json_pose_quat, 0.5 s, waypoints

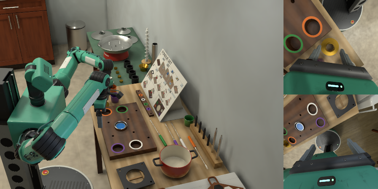R 402 -134 300, 0 0 -100, 0 -100 0, 110. L 326 339 73, -13 -22 -97, -87 50 0, 66. Base. Camera 623 -1348 1309, -2 81 -58, 100 4 2
{"right": {"position": [0.402, -0.134, 0.300], "rotation": [0.001, 1.000, 0.000, -0.001], "gripper": 0.110}, "left": {"position": [0.326, 0.339, 0.073], "rotation": [0.115, 0.498, -0.857, 0.065], "gripper": 0.066}, "base": [0.000, 0.000, 0.000]}

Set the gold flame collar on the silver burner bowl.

{"right": {"rotation": [0.000, 1.000, 0.000, -0.001]}, "left": {"position": [0.327, 0.338, 0.027], "rotation": [0.112, 0.494, -0.860, 0.063]}}
